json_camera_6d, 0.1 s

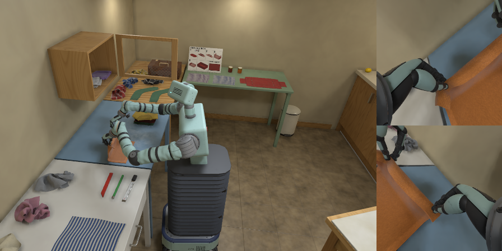R -545 28 1990, -4 92 38, -97 5 -23, 0, tips 10 37 105, 17 36 103, 4 48 108. L -551 128 1837, -8 76 65, 100 9 2, 1, tips 14 -30 106, 18 -44 106, 7 -44 106. Base. Camera 1227, 5 -84 -54
{"right": {"position": [-0.545, 0.028, 1.990], "rotation": [0.229, 0.383, -0.895, -0.972, 0.047, -0.228], "gripper": 0.000, "thumb": [0.010, 0.037, 0.105], "index": [0.017, 0.036, 0.103], "middle": [0.004, 0.048, 0.108]}, "left": {"position": [-0.551, 0.128, 1.837], "rotation": [0.043, -0.648, 0.761, 0.996, 0.089, 0.019], "gripper": 0.001, "thumb": [0.014, -0.030, 0.106], "index": [0.018, -0.044, 0.106], "middle": [0.007, -0.044, 0.106]}, "base": [0.000, 0.000, 0.000]}

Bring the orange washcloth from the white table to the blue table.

{"right": {"position": [-0.541, 0.029, 1.988], "rotation": [0.222, 0.375, -0.900, -0.974, 0.035, -0.225], "gripper": 0.000, "thumb": [0.016, 0.065, 0.090], "index": [0.015, 0.022, 0.096], "middle": [0.004, 0.030, 0.100]}, "left": {"position": [-0.549, 0.129, 1.835], "rotation": [0.053, -0.645, 0.762, 0.995, 0.100, 0.016], "gripper": 0.000, "thumb": [0.016, -0.063, 0.090], "index": [0.016, -0.025, 0.096], "middle": [0.004, -0.034, 0.100]}, "base": [0.000, 0.000, 0.000]}
